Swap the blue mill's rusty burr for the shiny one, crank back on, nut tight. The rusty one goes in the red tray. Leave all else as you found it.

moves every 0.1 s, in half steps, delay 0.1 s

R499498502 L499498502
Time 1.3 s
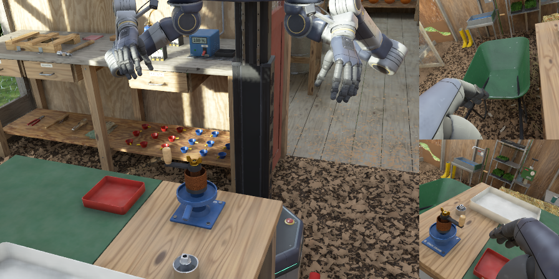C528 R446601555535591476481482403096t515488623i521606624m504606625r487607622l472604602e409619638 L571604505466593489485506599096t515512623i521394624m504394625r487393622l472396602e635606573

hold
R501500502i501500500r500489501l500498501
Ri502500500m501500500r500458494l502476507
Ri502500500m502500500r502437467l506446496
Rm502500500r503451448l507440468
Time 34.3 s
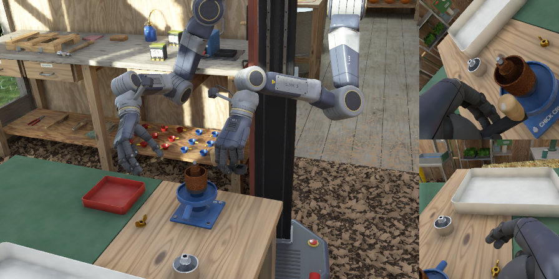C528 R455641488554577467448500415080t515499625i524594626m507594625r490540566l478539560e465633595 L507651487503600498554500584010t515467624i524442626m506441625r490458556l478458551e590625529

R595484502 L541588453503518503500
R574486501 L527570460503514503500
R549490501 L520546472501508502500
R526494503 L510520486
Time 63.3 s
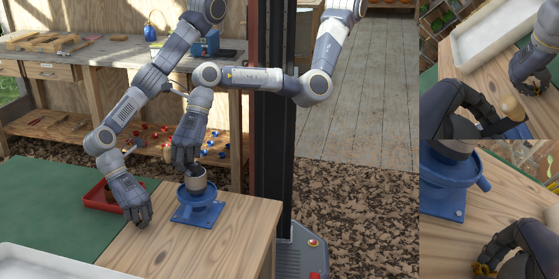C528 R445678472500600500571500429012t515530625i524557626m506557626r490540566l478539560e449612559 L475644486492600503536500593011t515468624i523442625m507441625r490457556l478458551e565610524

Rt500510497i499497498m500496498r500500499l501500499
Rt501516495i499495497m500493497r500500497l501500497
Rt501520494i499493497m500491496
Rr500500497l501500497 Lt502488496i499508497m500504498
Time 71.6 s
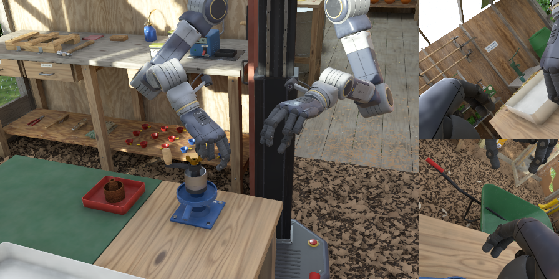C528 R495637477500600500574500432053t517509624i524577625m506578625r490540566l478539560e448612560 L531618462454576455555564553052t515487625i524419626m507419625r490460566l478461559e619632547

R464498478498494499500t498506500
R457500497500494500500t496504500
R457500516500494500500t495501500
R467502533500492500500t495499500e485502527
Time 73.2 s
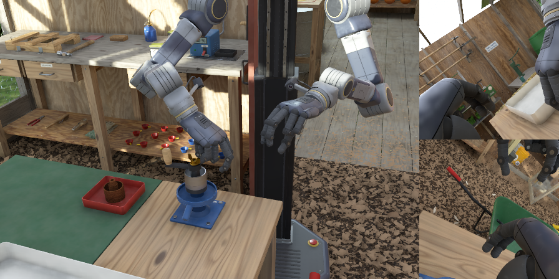C528 R494638475500600501585500448049t519514625i524577625m506578625r490540566l478539560e449609556 L532619462454576455555564553052t515487625i524419626m507419625r490460566l478461559e620631547

R456502509500494500500t495501500
R462500527499494502500
R473500540500492500500t496496500
R494500548500492500500t498495500
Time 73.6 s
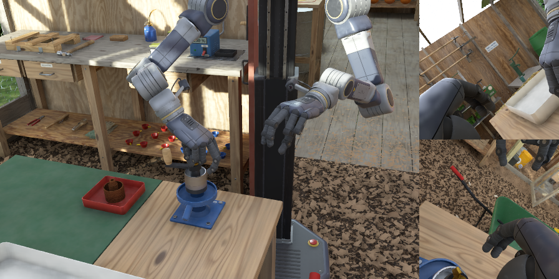C528 R486638475500600500588500452042t515520624i524577625m506578625r490540566l478539560e446607557 L532619462454577455555564553052t515487625i524419626m507419625r490460566l478461559e620632547

R513500547500494500500t500494500
R530500537500494500500t502494500
R541498523500494500500t504496500
R547498504502494501500t505499500
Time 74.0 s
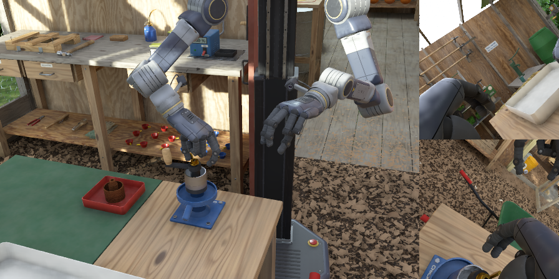C528 R488638484500600499590500456048t510514624i524577625m506578625r490540566l478539560e445611563 L531619462454577455555564553052t515487625i524419626m507419625r490460566l478461559e620632547

R545500485502494501500t506502500
R533498469500494500500t505504500
R516498461498494499500t503506500
R494498459498494499500t500508500
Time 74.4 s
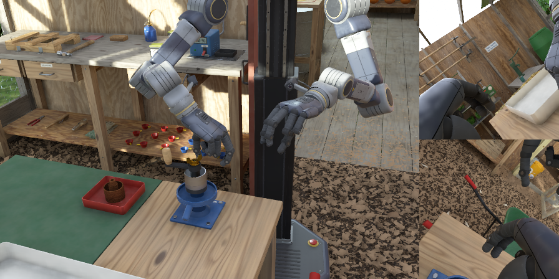C528 R496638481500600501592501461054t517508624i524577625m506578625r490540566l478539560e448610558 L531619462454577455555564553052t515487625i524419626m507419625r490460566l478461559e619632547

R476498465498494499500t498508500
R464498480498494499500t495506500e493478486
R455500499500492500500t494502500
R456502517500494500500t494499500
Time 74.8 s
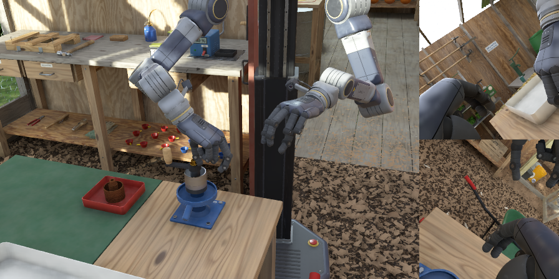C528 R492638475500600500594500465043t520519624i524577625m506578625r490540566l478539560e448606553 L532618462454576455555564553052t515487625i524419626m507419625r490460566l478461559e620632547

R466502535500494500500t495496500
R484500545500494500500t497494500
R502500548500494500500t499493500
R515500537500494500500t502493501
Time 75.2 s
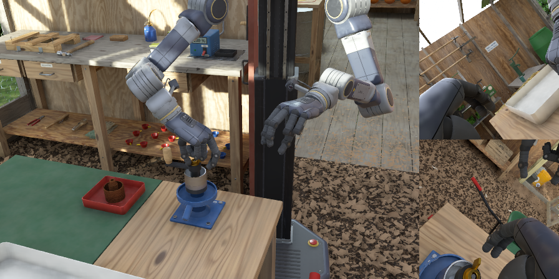C528 R486638480500600500595500470042t511520624i524577625m506578625r490540566l478539560e446607557 L532619462454577455555564553052t515487625i524419626m507419625r490460566l478461559e620632547

R521498522t504495501
R516498510500498500500t506497501
Rt507500500
Rt507502500
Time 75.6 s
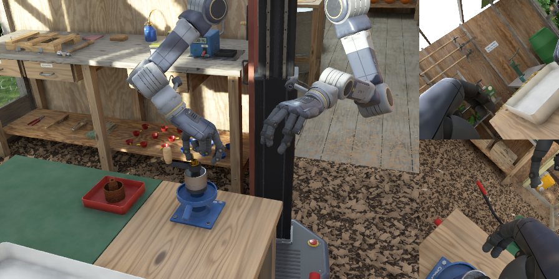C528 R489638485500600500596500473051t510511624i524577625m506578625r490540566l478539560e446609560 L531619462454577455555564553052t515487625i524419626m507419625r490460566l478461559e619632547

Rt506503500
Rt506504500
Rt505505500
Rt504506500
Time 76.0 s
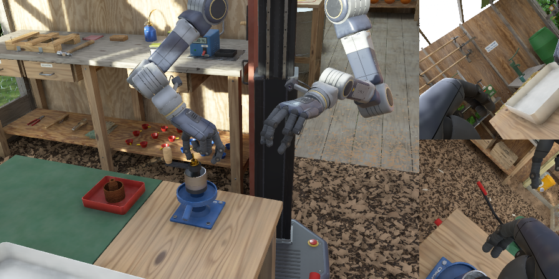C528 R489638485500600500596500473052t515511624i524577625m506578625r490540566l478539560e446609560 L531619462454577455555564553052t515487625i524419626m507419625r490460566l478461559e619632547

hold
R500498500t500502500i500495500m500495500
R495498497t498500500
R487500495i500495500m500495500
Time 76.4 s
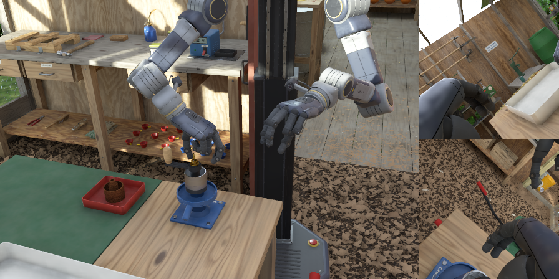C528 R488638485500600500596500473049t517512624i524576625m506576625r490540566l478539560e446609560 L531619462454577455555564553052t515487625i524419626m507419625r490460566l478461559e619632547

R483500494i500495500m500495500
R483500494i500495500m500495500
R483500494i500495500m500495500
R486500496i500495500m500495500
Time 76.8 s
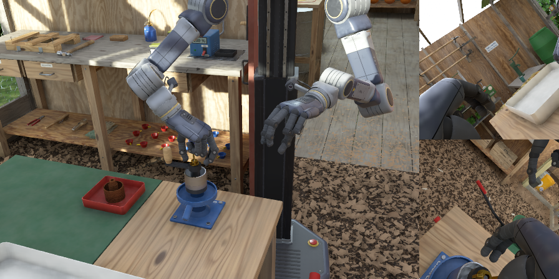C528 R485638483500600500596500473042t515512624i524569625m506569625r490540566l478539560e445608560 L532619462454577455555564553052t515487625i524419626m507419625r490460566l478461559e620632547

R494500498i500495500m500495500
Ri500495500m500495500
Ri500495500m500495500
Ri500495500m500495500
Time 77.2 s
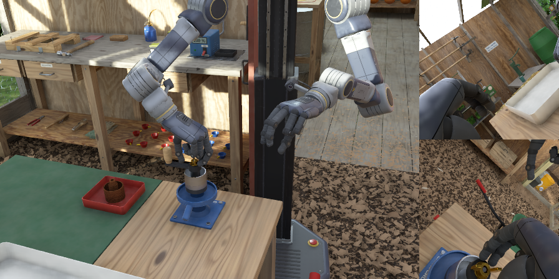C528 R483639483500600500596500473035t515512624i524563625m506563625r490540566l478539560e445608559 L532619462454577455555564553052t515487625i524419626m507419625r490460566l478461559e620632547

Ri500495500m500495500
Ri500500499m500495500
Rt500506500i500498499m500499499
R497500503500510500500t500513499i499496499m500497498r500500498l501501499e494498507
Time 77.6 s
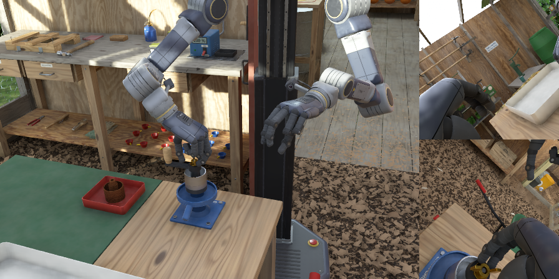C528 R484638482500600500596500473031t515512624i524558625m507558626r490540566l478539560e445608559 L532619462454576455555564553052t515487625i524419626m507419625r490460566l478461559e620632547

R497500503500534500500t500513499i499495499m499496498r500500497l501501498
R499500504500554500500t501512498i499493498m499493497r500500497l501500497
R499500504500562500500t501509498i499492498m499491497r500500497l500500497
R496498501500564500500t501508498i499492498m500490497
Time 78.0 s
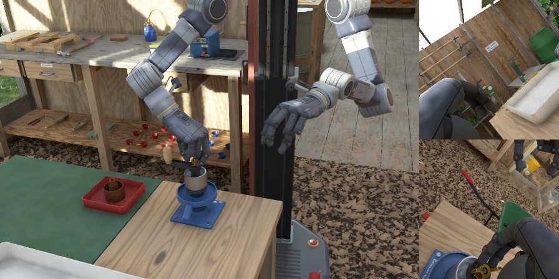C528 R484639483500600500588500452016t515526623i523555625m506558625r490540564l479540558e445611564 L532619462454576455555564553052t515487625i524419626m507419625r490460566l478461559e620632547

R494498500500564500500t500507499m500489497r500501498l500501498
R493500502499564502500t501509498i499494498m499487495e509524527
R493500502499566502500t502511497i498493498m498485494r500501498
R493502502500566500500t503513497m498484493l500500499
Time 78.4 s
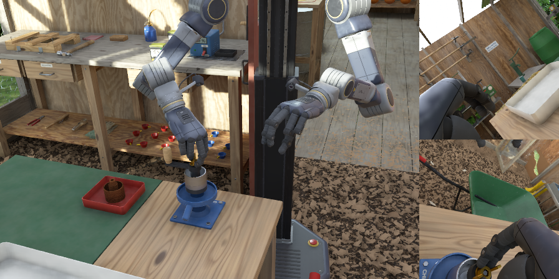C528 R484638482500600500557500418011t514529623i524551624m507558627r490541561l479540555e447617571 L532619462454576455555564553052t515487625i524419626m507419625r490460566l478461559e620632547

R493502504500564500500t505514496m498482492
R491500504502556501500t507516496i499494499r499501499l500500499
R491502504502532501500t509517495i499495498m498480490r499501499
Rt511518495m499480491r500501499l500501499
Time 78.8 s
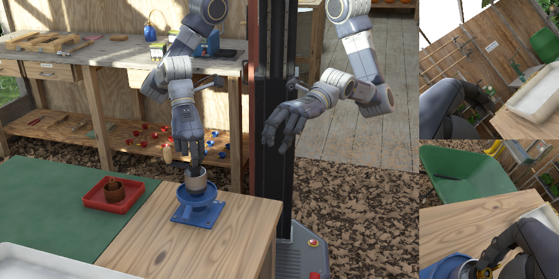C528 R485638482501600499516499401010t510529623i523548624m506559628r490542559l478540554e452622573 L532619462454576455555564553052t515487625i524419626m507419625r490460566l478461559e620632547

Rt511520494m497479489r500500499l500501499
Rt512523493i498493498m497477489r500500499
R484502504501506502500t516523493i498492498r500500499l500500499
Rt514524492i498492497m498476488r500501499
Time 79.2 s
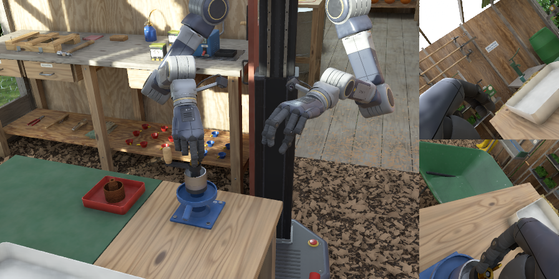C528 R485638482501600499513499401007t509530623i522544623m507558628r490542558l478541553e452622573 L532619462454576455555565553052t515487625i524419626m507419625r490460566l478461559e620632547

R491502504501498502500t507512497i499496498m498487494r500500499
R491502504502484501500t499500500i501504502m500500499r500500501l500500501
R489496503502468501500t500498499i500503500m500501499e478480498
R489488503501454502500t500497500i501508502m500502500
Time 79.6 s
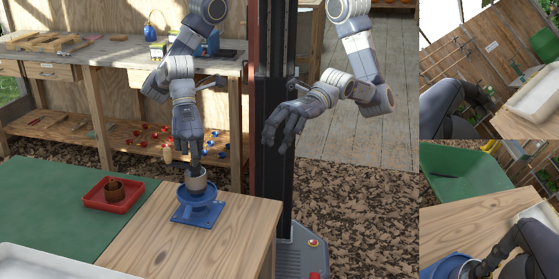C528 R485638482500600499519499402005t510530623i521540622m507559628r490542558l478541552e452621573 L532619462454576455555564553052t515487625i524419626m507419625r490460566l478461559e620632547

R489476501499444502500t500495500i501508502m499503499
R488460499500442500500t501492501i502514501m499510498r500499501l501500501
R480448507493458496500t503486501i501525501m499519497r500500502l500500502
R458442518480488491500t504480501i501527501m499522497r500500502l501498503
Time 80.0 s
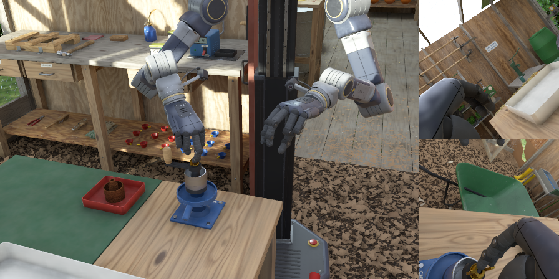C528 R483633483500600500555501416018t510525623i523551624m507565627r490542559l478541553e445614570 L531619462454577455555564553052t515487625i524419626m507419625r490460566l478461559e619632547

R432442532469514486500t504485501i500522501m500514499r500500502l501498503
R406450542463528482500t502494500i500514500m500505500r500500502l500500502e518546596
R389466545460532479500t501501500r500500502l500500502e540554599
R383484544460532479500t501503500r500500502e564558587
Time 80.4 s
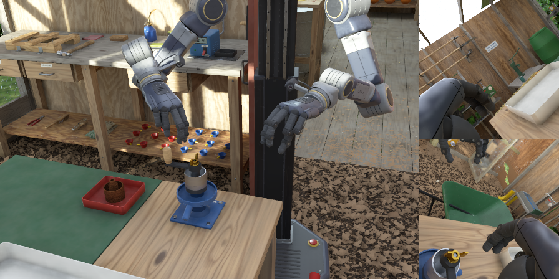C528 R469621488508597479551478417062t514506624i524581625m506586625r490542562l478540557e446619583 L532619462454576455555564553052t515487625i524419626m507419625r490460566l478461559e619632547

R386496542462530480500m500499500r500500502l501499502e574552565
R390500542463528482500e571540545
R405502537469526486500r500499501e555528527
R433500528476520490500r500499501
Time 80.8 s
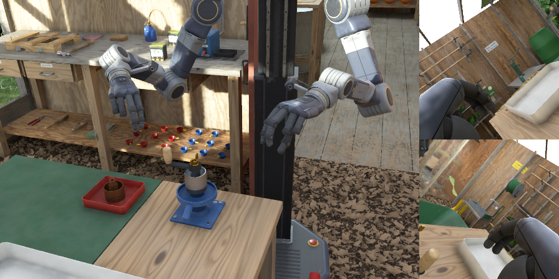C528 R443619496513584448525446420060t515509624i524584625m506585625r490542564l479539559e461630598 L531619462454577455555564553052t515487625i524419626m507419625r490460566l478461559e620631547

R462498517485510494500
R486498507495504497500r500499501
hold
hold
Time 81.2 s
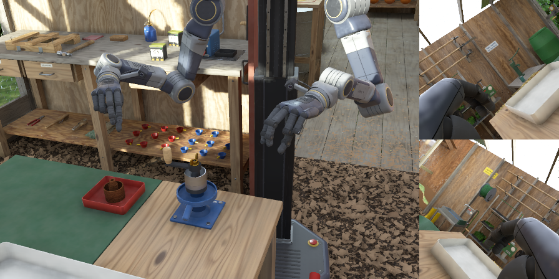C528 R433618500512576436514435425060t515509624i524584625m506584625r490541565l479539559e467633600 L531619462454577455555564553052t515487625i524419626m507419625r490460566l478461559e620632547

hold
hold
hold
hold
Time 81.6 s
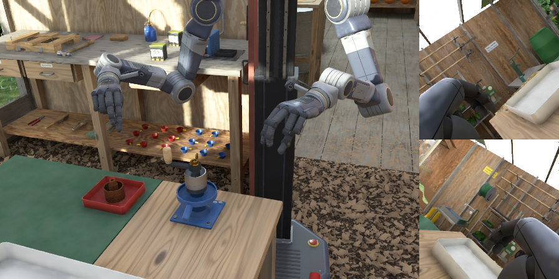C528 R433618500512576437514435425060t515509624i524584625m506584625r490540566l479539559e467633600 L531619462454577455555564553052t515487625i524419626m507419625r490460566l478461559e620632547

R501500502
hold
hold
hold
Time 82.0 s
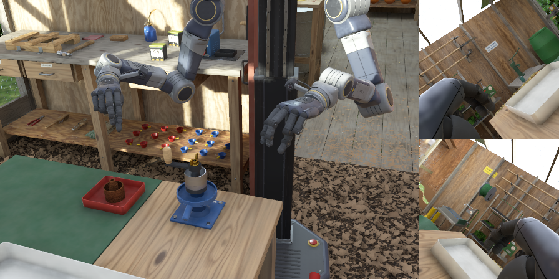C528 R433619500512576437514436425060t515509624i524584625m506584625r490540566l479539559e467633600 L531619462454577455555564553052t515487625i524419626m507419625r490460566l478461559e620632547

done
